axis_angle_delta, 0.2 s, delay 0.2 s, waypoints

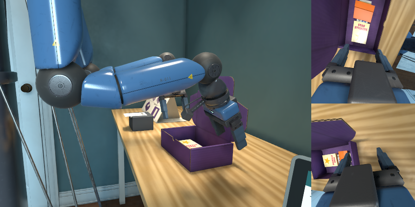R 501 -211 120, 49 13 -87, 0 -99 -14, 80. L 469 67 132, 5 -33 -94, -100 -1 -5, 82. Base. Camera 97 -676 309, 35 92 -16, 93 -36 0

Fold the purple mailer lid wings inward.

right position: 0.1 0.0 0.0; rotation: -0.16 -0.01 0.99 0.9
left position: 2.8 9.6 3.6; rotation: 0.13 -0.89 0.43 4.2
base: 0.0 0.0 0.0
